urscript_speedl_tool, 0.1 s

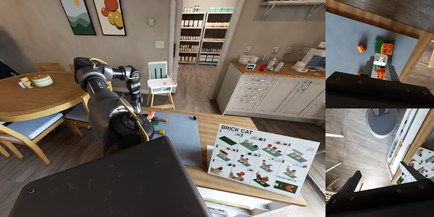R 340 321 -83, 0 100 0, -39 0 92, 110. L -190 531 642, 0 100 -1, 12 1 99, 31. Base. Head 67 39. Camera 690, 0 63 78, 100 0 0

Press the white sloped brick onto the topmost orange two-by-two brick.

speedl(in_tool([0.000, 0.000, 0.000, 0.00, 0.00, 0.00]), a=5) # right
rq_move(0) # right
speedl(in_tool([0.055, 0.051, 0.001, 0.01, 0.00, -0.53]), a=5) # left
rq_move(255) # left
set_base([0.000, 0.000, 0.00])
set_head([0.00, 0.00])
